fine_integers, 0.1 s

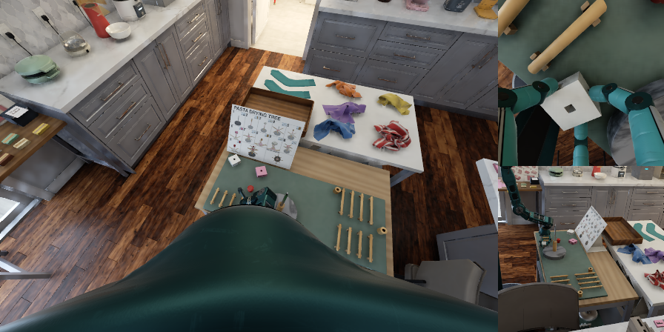R 362 -15 41, 0 0 -100, -2 -100 0, 51, tips 0 -40 152, 17 10 151, -36 21 152. Base. Head -2 60. Camera 97 -2 984, 50 -2 -86, -4 -100 0
36166,-1522,4067,31414,-298,-63,5061,0,-3979,15242,1711,988,15135,-3573,2063,15232,0,0,0,-368,10437

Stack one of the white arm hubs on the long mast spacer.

36162,-1579,5640,31370,-365,-67,3324,0,-3169,15067,927,555,14732,-2485,1427,14969,1,0,0,-368,10437
